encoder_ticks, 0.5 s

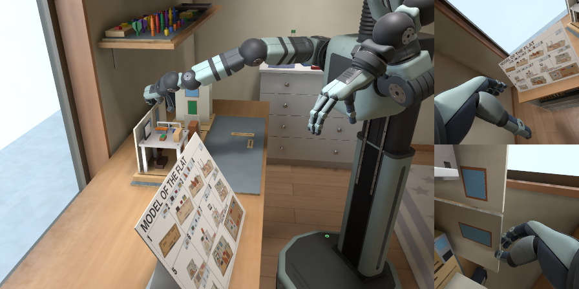R joints 101 -12 -37 50 25 -36 4, 657 -427 966, -30 -67 -68, 88 -46 6, 13, tips 12 26 104, 20 52 105, 5 52 105, -8 34 55. L joints 157 -15 -66 114 -64 -20 -7, 434 358 1160, 0 0 -100, -100 0 0, 81, tips 13 10 103, 18 -89 104, 3 -89 105, -11 -90 102. Torso joints 726. Base. Camera 882 907 1458, -30 -84 -46, -94 34 -1
3192,1916,1627,2616,2328,1643,2091,13,12,26,104,20,52,105,5,52,105,-8,34,55,3830,1876,1296,3345,1317,1823,1965,81,13,10,103,18,-89,104,3,-89,105,-11,-90,102,726,0,0,2048

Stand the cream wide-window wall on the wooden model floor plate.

3214,1912,1628,2631,2324,1640,2083,13,12,27,104,20,52,105,5,52,105,-8,34,55,3830,1876,1296,3345,1316,1823,1964,81,13,10,103,18,-89,104,3,-89,105,-11,-90,102,726,0,0,2048
